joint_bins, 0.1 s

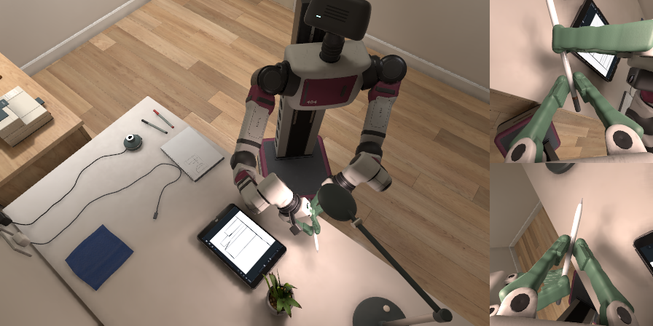R joints 50 30 79 -118 95 34, 569 -130 128, 37 57 -73, -8 -77 -64, 7. L joints 56 -9 83 -150 99 41, 510 -118 126, 29 -62 -73, -4 -77 64, 7. Torso joints 563. Camera 861 -353 1062, -50 4 -86, 10 100 -1

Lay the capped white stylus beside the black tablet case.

128 128 128 128 128 128 0 128 128 128 128 128 128 62 128
